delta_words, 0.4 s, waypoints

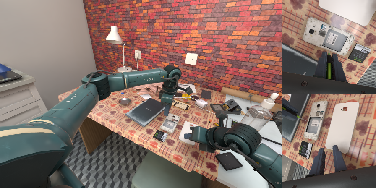R 205 405 329, -26 74 62, 93 37 -5, 18. L 130 381 465, 1 100 0, -39 0 -92, 11. Base. Head 35 30. Camera 453, 0 51 86, 100 0 0

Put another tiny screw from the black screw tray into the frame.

R right 27 up 2 near 19 tipnear 12 cw 14 tipleft 2 L left 6 near 9 ccw 51 close 11 B500500500
